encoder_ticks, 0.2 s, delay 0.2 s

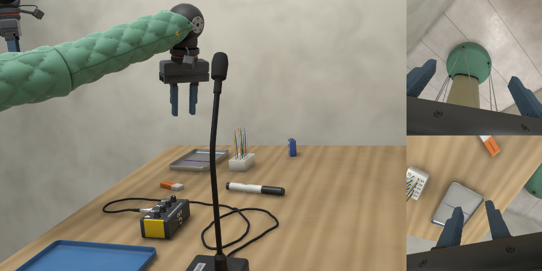R joints 48 43 -43 87 68 -102 -65, 840 -364 169, -8 14 -99, -99 -8 6, 34. L joints 140 8 -143 141 105 -29 100, 443 36 306, 0 0 -100, 0 -100 0, 110. Torso joints 804. Camera 578 -1493 369, 26 94 -23, 96 -28 -8
2597,2537,1558,3035,2822,892,1312,34,3645,2138,424,3656,3240,1715,3183,110,804

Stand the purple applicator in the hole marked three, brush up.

2636,2448,1487,2915,2799,934,1025,34,3645,2137,425,3656,3241,1715,3183,110,803
